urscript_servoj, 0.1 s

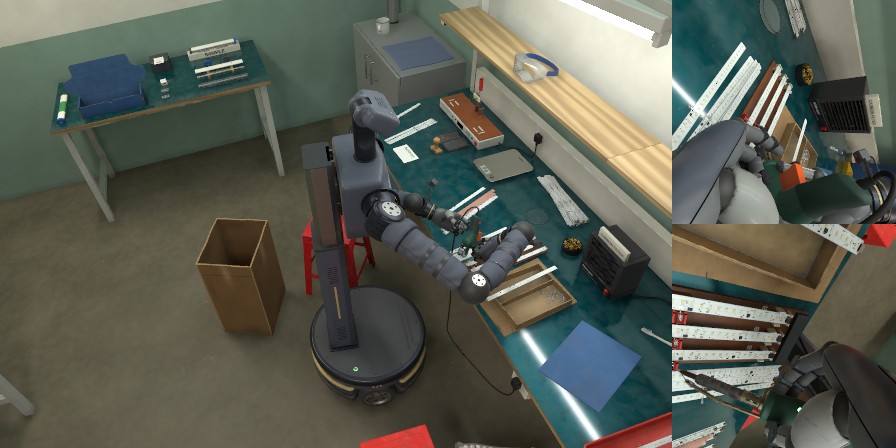R joints 65 49 -77 96 113 -91 144, 423 -133 869, -25 87 -42, -50 -49 -71, 25, tips 15 28 124, 23 66 125, 5 69 125, -10 43 56, -22 42 50. L joints 1 16 -57 131 -25 -54 158, 390 -90 923, 44 -89 8, -73 -31 61, 54, tips 15 0 124, 15 -94 126, 6 -44 74, -10 -40 66, -22 -39 60. Torso joints 655. Base. Camera -104 -1379 2293, 1 72 -70, 99 -11 -10
servoj([1.1388, 0.8471, -1.3393, 1.6718, 1.9731, -1.5819, 2.5130]) # right
rq_move(189) # right
set_thumb([0.015, 0.028, 0.124]) # right
set_index([0.023, 0.066, 0.125]) # right
set_middle([0.005, 0.069, 0.125]) # right
set_ring([-0.010, 0.043, 0.056]) # right
set_little([-0.022, 0.042, 0.050]) # right
servoj([0.0261, 0.2769, -1.0015, 2.2799, -0.4343, -0.9367, 2.7499]) # left
rq_move(111) # left
set_thumb([0.015, 0.000, 0.124]) # left
set_index([0.015, -0.094, 0.126]) # left
set_middle([0.006, -0.044, 0.074]) # left
set_ring([-0.010, -0.040, 0.066]) # left
set_little([-0.022, -0.039, 0.060]) # left
set_torso([0.655])
set_base([0.000, 0.000, 0.0000])

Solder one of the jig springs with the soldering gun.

servoj([1.1376, 0.8499, -1.3370, 1.6741, 1.9780, -1.5777, 2.5221]) # right
rq_move(227) # right
set_thumb([0.022, 0.064, 0.108]) # right
set_index([0.021, 0.047, 0.118]) # right
set_middle([0.005, 0.049, 0.117]) # right
set_ring([-0.011, 0.042, 0.056]) # right
set_little([-0.021, 0.042, 0.051]) # right
servoj([0.0404, 0.2131, -0.9907, 2.2345, -0.4112, -0.9359, 2.7057]) # left
rq_move(109) # left
set_thumb([0.014, 0.001, 0.124]) # left
set_index([0.015, -0.095, 0.125]) # left
set_little([-0.021, -0.039, 0.060]) # left
set_base([0.000, 0.000, -0.0002])
